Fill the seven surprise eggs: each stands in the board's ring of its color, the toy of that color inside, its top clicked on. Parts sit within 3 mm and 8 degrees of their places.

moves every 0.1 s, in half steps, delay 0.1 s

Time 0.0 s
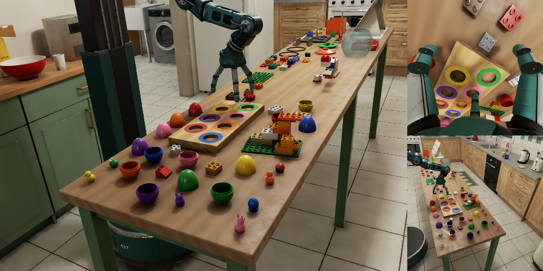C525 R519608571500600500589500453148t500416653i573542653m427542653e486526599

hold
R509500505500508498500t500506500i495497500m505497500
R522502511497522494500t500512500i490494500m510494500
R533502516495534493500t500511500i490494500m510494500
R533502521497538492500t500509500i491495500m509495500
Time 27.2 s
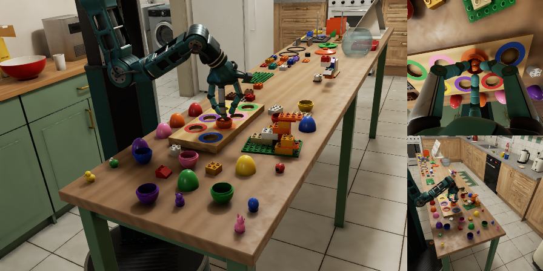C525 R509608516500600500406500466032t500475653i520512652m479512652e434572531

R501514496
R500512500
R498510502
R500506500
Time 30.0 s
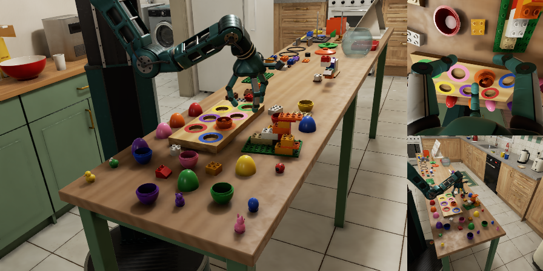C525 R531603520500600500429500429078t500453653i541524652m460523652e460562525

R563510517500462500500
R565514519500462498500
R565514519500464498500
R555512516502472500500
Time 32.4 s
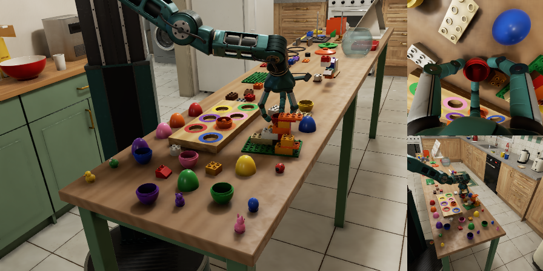C525 R552618526500600500462500408050t500470653i530517653m470517653e483542523

R498496500t500505498i493496498m507496498
R494482499t500509496i488493496m512493496
R488464498t500510496i487493495m513493495
R471452496500506500500i488493496
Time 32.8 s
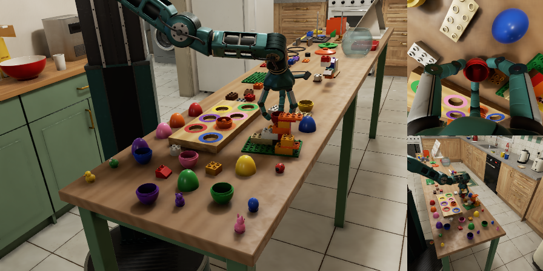C525 R551614526500600500462500408046t500472652i528516652m471516652e481545523

R453448495500510502500m512493496
R432446494500518502500
R416442490500526500500
R406448489500534500500
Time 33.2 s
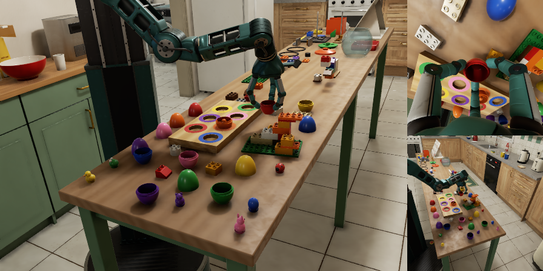C525 R541605525500600500453500412045t500472652i528516652m472516652e471554524

R406458489500538502500
R407474489500540502500
R409488489500540502500
R412498491500538502500
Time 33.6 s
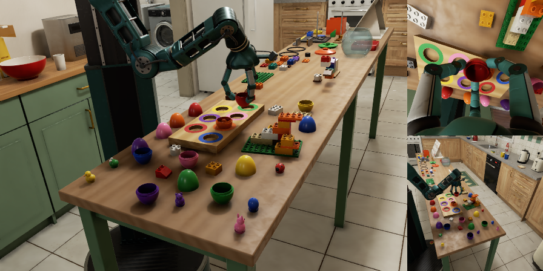C525 R519597522501600500429501430045t500472652i528516652m472516652e449568527

R414502490500538502500
R412506491500538502500
R407510489500540502500
R409512489498536502500
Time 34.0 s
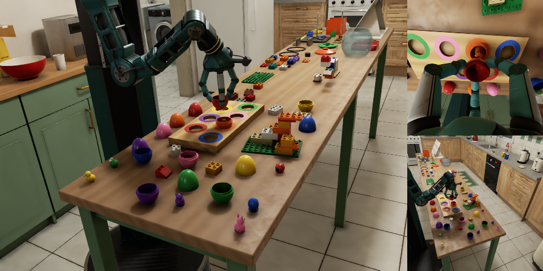C525 R501598520500600501412501452045t500472652i528516652m472516652e431573532

R418512490498532502500
R432512492500526500500
R447510494500520500500
R467506497
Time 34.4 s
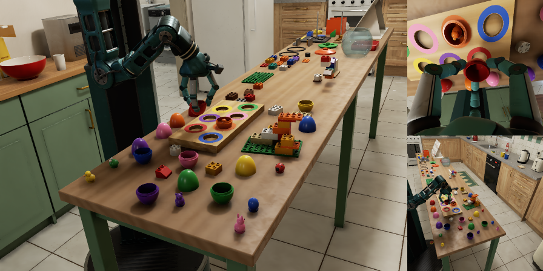C525 R486600518501600500405501470045t500472652i528516652m472516652e417574538

hold
hold
R502500500500500502500
hold
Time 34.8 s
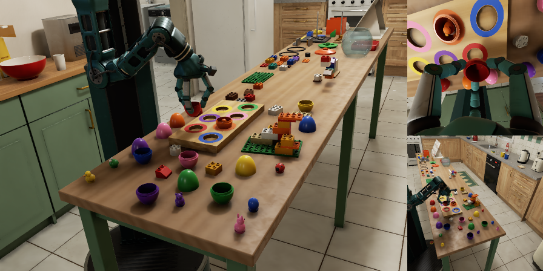C525 R484600518500600500404500471045t500472652i528516652m472516652e415574538

R500504500
R502524500
R504544501
R504554501
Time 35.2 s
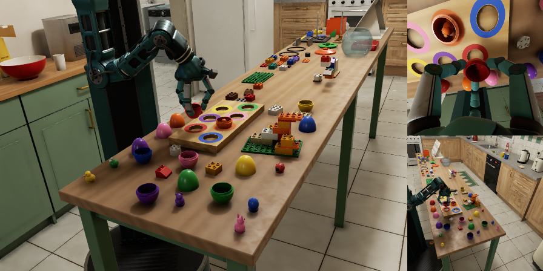C525 R485605518499600500404499471045t500472652i528516652m472516652e414574539

R502552502
R500542500
R500528500500502498500
R500516500
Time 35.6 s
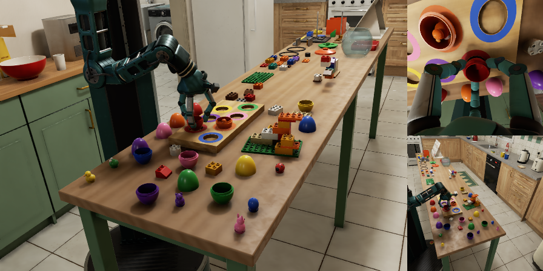C525 R485613518499600500404499471045t500472652i528516652m472516652e412574540

R500508500
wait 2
R500500500t500508497i489494496m511494496
Rt500504499i495497499m505497499
Rt500499500i500500501m500500501
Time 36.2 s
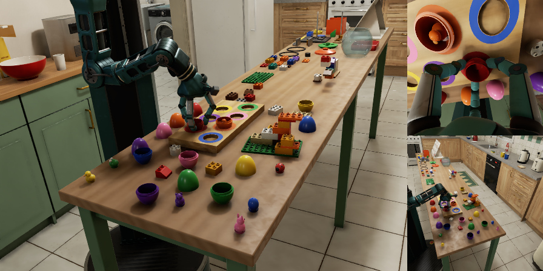C525 R485615518500600500404500472046t500472652i528516652m472516652e410574540

Ri501501500m499500500
Rt500499500i501501500m499501500
Rt500498499i502501499m498501499
Rt500497500i503501500m497502500
Rt500490500i506504500m494504500
Ri505503500m495503500
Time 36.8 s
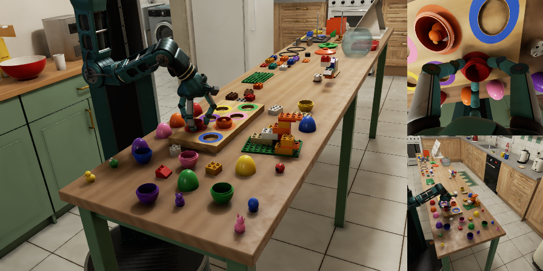C525 R485615518500600500404500472053t500468652i531518652m468518652e410574540

Ri502501500m498501500
hold
hold
R503480495t500503500i498499500m502499500
